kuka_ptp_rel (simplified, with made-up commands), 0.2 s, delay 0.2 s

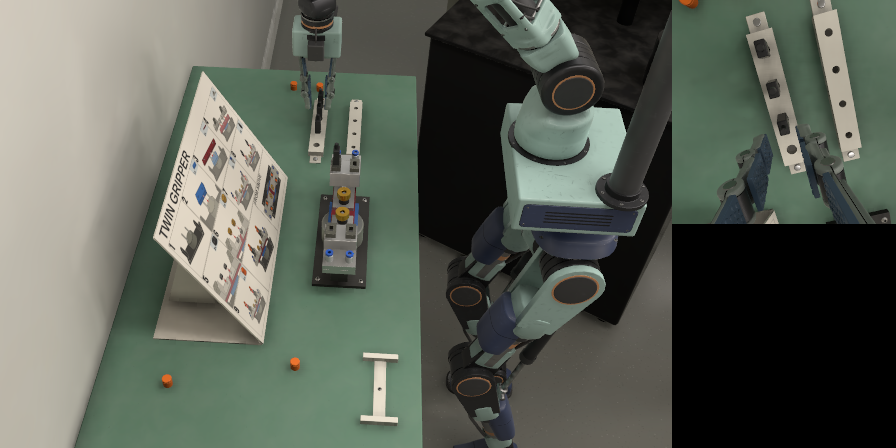R joints -6 38 -38 104 30 48 42, 477 -188 106, 0 0 -100, -100 -1 0, 28. Torso joints 417. Base. Camera 360 1154 1144, 4 -69 -73, -100 -7 1

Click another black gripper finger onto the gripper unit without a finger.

PTP_REL {A1 1.18, A2 2.07, A3 1.68, A4 0.37, A5 1.59, A6 -2.46, A7 -1.18}
